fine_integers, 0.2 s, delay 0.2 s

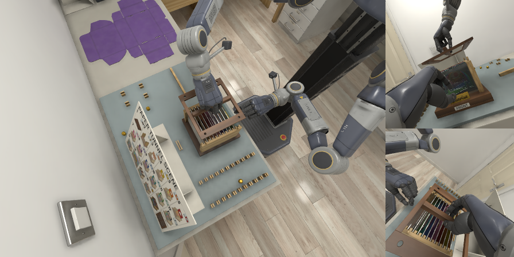R 533 -27 222, -2 0 -100, 2 100 0, 8, tips 15 37 124, 24 60 125, 7 60 125, -10 42 56, -22 42 51. L 402 5 95, 70 -22 -68, -70 -8 -70, 4, tips 15 -33 124, 16 -61 125, 7 -43 74, -10 -40 66, -21 -39 60. Base. Camera 726 207 813, -14 -30 -94, -88 47 -1
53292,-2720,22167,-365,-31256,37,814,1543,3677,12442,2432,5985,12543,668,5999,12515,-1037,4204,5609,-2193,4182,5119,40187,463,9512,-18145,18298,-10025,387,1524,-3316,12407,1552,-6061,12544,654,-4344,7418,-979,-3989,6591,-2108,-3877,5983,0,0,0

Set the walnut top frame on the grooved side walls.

53533,-347,19156,-375,-31303,-15,0,1898,6452,11195,2163,4621,12047,519,4721,11867,-1059,4226,5592,-2135,4139,5149,40178,482,9554,-18139,18302,-10022,387,1491,-3372,12411,1539,-6129,12546,651,-4347,7431,-985,-3981,6577,-2083,-3874,5990,-12,-18,7
